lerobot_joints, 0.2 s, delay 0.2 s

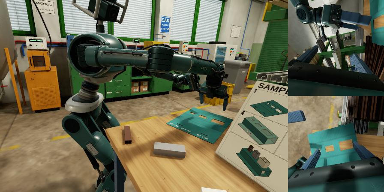R joints 92 27 -102 64 104 -58 -15, 639 -119 89, 26 33 -91, 77 -64 -1, 105. L joints 58 29 -70 83 52 7 74, 628 -16 181, 62 -77 11, 41 21 -89, 110. Torso joints 359. Base. Camera 307 -878 371, -3 95 -32, 100 5 4
{"right_j1.pos": 92.2, "right_j2.pos": 26.5, "right_j3.pos": -101.6, "right_j4.pos": 64.3, "right_j5.pos": 103.6, "right_j6.pos": -57.6, "right_j7.pos": -15.3, "right_grip.pos": 95, "left_j1.pos": 57.9, "left_j2.pos": 29.0, "left_j3.pos": -70.4, "left_j4.pos": 83.4, "left_j5.pos": 51.6, "left_j6.pos": 7.0, "left_j7.pos": 73.7, "left_grip.pos": 100, "t1.pos": 359.3, "forward.pos": 0.0, "left.pos": 0.0, "turn_left.pos": 0.0}

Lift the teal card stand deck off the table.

{"right_j1.pos": 88.3, "right_j2.pos": 25.3, "right_j3.pos": -101.5, "right_j4.pos": 62.4, "right_j5.pos": 102.1, "right_j6.pos": -54.9, "right_j7.pos": -16.5, "right_grip.pos": 43, "left_j1.pos": 57.9, "left_j2.pos": 28.9, "left_j3.pos": -70.4, "left_j4.pos": 83.4, "left_j5.pos": 51.5, "left_j6.pos": 7.1, "left_j7.pos": 73.7, "left_grip.pos": 100, "t1.pos": 359.3, "forward.pos": -0.1, "left.pos": -0.1, "turn_left.pos": 0.0}
